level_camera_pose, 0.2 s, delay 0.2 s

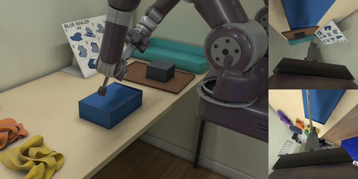R -32 358 996, -53 71 -46, 85 46 -27, 0. L -55 391 979, 5 44 90, -86 -44 27, 0. Base. Camera 586, 2 43 90, 100 -4 0
R492589499447571454585546473000 L486598495505544590414456527000 B500500500

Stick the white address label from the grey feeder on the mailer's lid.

R492589499446570454584546473013 L487598495505545589415456527000
